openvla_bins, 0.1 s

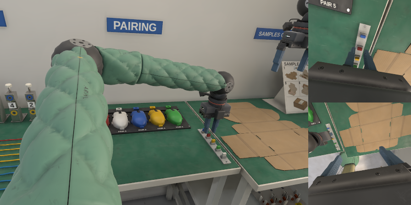R 480 -124 695, -8 89 44, 96 -5 27, 110. L 233 114 813, -8 89 44, 97 -4 25, 25. Base. Camera 494, 8 -89 -45

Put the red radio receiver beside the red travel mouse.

128 128 128 128 128 128 255 128 129 128 128 128 128 58 128 128 128
